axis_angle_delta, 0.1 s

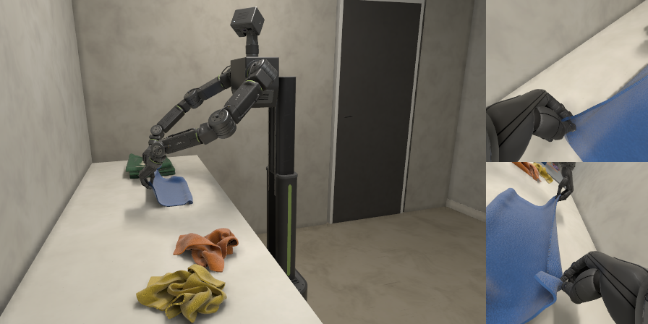R 561 -265 903, 1 0 -100, 59 81 0, 0, tips 12 43 100, 18 54 106, 4 44 103, -11 43 103, -23 44 92. L 586 111 907, -21 -23 -95, -97 18 17, 0, tips 14 -38 104, 19 -46 107, 3 -42 105, -11 -38 102, -24 -40 92. Base. Camera 613 1641 1372, -29 -93 -24, -95 30 -2

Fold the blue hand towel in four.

right position: 0.0 0.0 0.0; rotation: -0.29 0.94 -0.17 0.1; thumb: 0.6 2.7 -1.9; index: -0.1 -2.8 -1.3; middle: 0.0 -0.6 -0.3; ring: 0.0 0.0 0.0; little: 0.0 0.0 0.0
left position: 0.0 0.0 0.0; rotation: 0.23 0.97 0.05 0.2; thumb: 0.5 -3.7 -2.6; index: -0.4 2.7 -1.5; middle: 0.1 1.3 -0.8; ring: 0.0 -0.1 0.0; little: 0.0 0.0 0.0
base: 2.3 0.0 0.0
